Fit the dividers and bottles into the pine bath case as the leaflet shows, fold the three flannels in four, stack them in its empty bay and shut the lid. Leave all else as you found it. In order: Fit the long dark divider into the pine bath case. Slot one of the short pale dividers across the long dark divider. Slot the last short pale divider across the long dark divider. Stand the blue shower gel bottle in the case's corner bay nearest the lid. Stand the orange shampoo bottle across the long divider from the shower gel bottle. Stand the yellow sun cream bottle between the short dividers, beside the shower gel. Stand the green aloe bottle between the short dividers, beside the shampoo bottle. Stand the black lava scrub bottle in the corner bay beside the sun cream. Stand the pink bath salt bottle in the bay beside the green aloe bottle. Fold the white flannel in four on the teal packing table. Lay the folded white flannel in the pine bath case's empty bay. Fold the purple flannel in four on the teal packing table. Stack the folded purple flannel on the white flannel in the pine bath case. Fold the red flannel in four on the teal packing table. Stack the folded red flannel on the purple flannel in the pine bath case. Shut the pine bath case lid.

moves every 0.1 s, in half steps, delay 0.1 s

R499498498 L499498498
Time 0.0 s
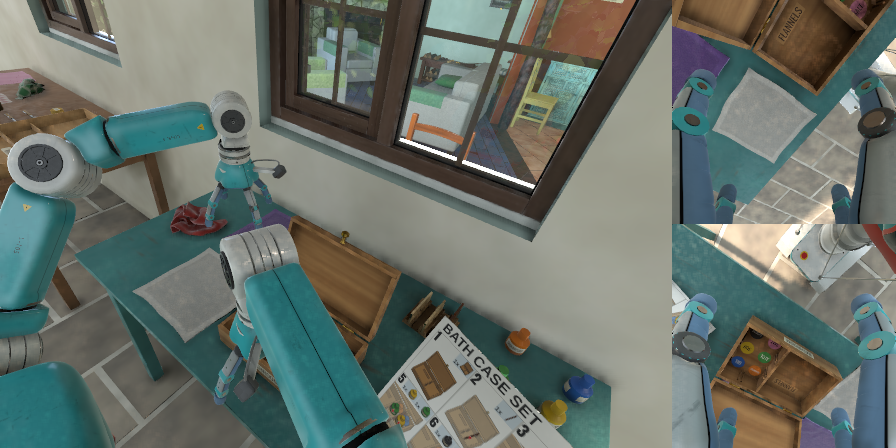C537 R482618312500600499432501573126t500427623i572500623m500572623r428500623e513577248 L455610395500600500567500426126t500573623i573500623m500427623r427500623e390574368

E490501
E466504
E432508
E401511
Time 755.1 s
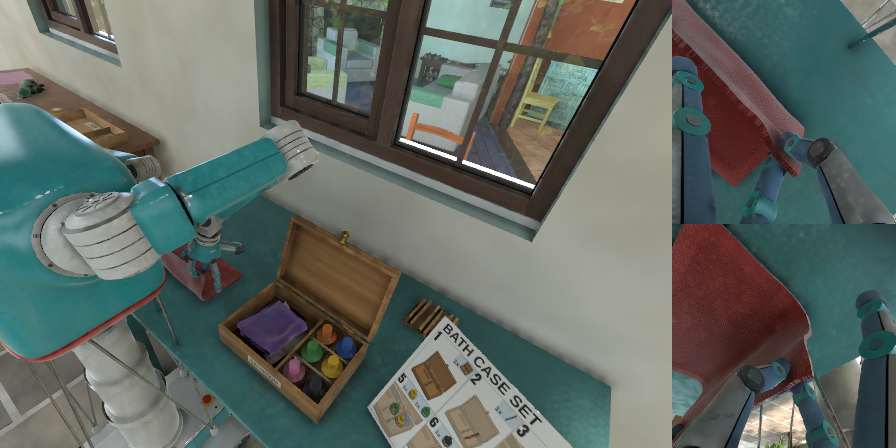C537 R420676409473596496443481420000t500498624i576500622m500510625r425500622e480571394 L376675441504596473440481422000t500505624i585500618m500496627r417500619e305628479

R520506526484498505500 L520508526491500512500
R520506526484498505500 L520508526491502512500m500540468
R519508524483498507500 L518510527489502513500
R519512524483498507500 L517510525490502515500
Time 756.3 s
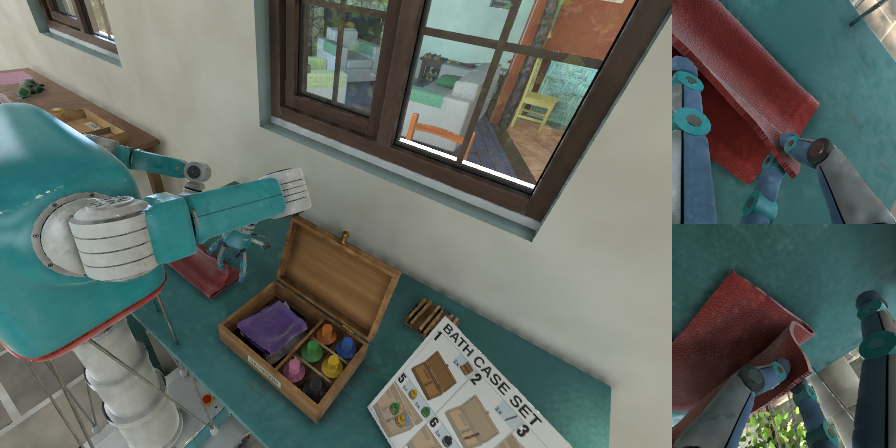C537 R431685425461584462452446431000t500498624i576500622m500510625r425500622e479596394 L387684457475584452448446433000t500504624i585500618m500496627r417500619e329627480

R506504506495500503500 L504506507496500505500
R504502502497500502500 L503502505498500504500t500475482
Rt500524482
hold
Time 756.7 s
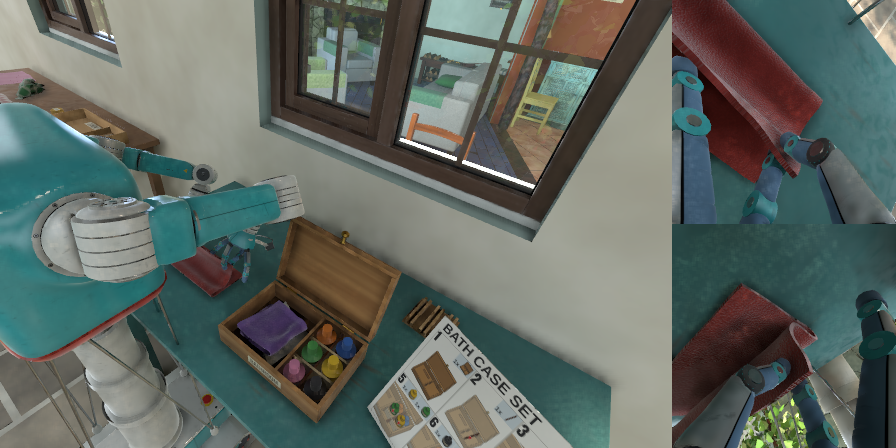C537 R432686426459580457454441434000t500498624i576500622m500510625r425500622e476600395 L389686459471581449450441436000t500504624i585500618m500496627r417500619e333627479

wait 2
L497498499
R500498500
R501500502 L498500501
R501502502497500499500 L501502502498500501500
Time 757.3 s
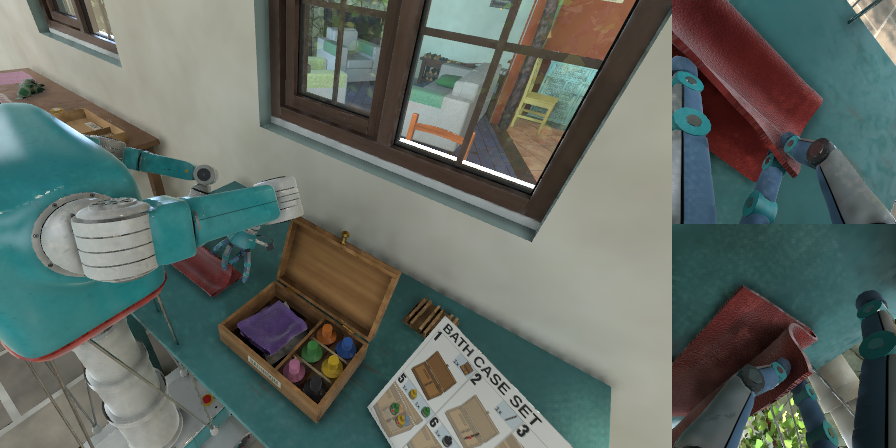C537 R432687427459580457454441434000t500498624i576500622m500510625r425500622e475600395 L389686459471581449450441436000t500504624i585500618m500496627r417500619e334627479

R504506502495500503500 L502506503495500503500
R505512504493498504500 L503512505492500507500
R505518509491498505500 L505518509491502508500
R506518510490500506500 L506520510491502508500
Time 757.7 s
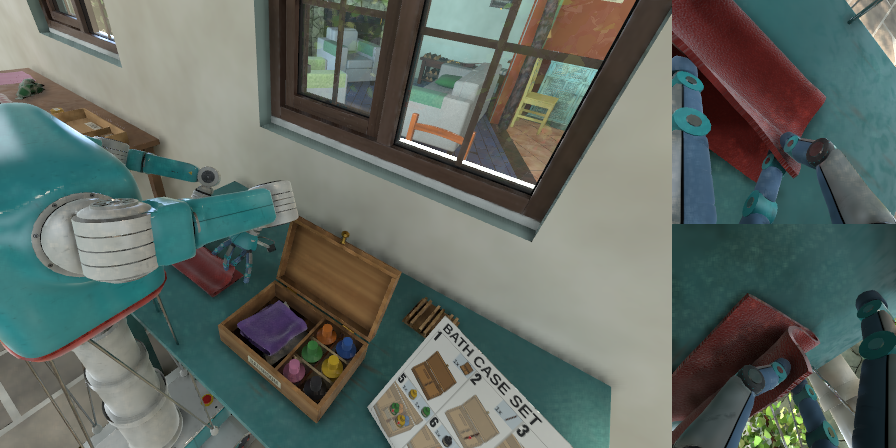C537 R433689428458578454456438436000t500498624i576500622m500510625r425500622e473604396 L390689460468578445452437439000t500504624i585500618m500496627r417500619e336627477

R505516509490500506500 L505516509492500507500
R503512505493500504500 L504512507494500506500
R502506503497500502500 L502506503495502503500
R501502502497500502500 L500502500497502502500
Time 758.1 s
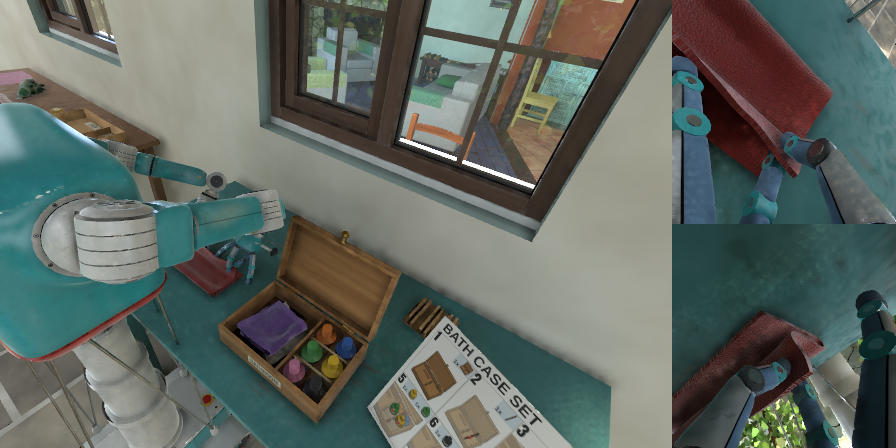C537 R434692430454573449458432440000t500498624i576500622m500510625r425500622e465611397 L391693462465573441455432443000t500504624i585500618m500496627r417500619e344628474

hold
R499498498
hold
L500498500
hold
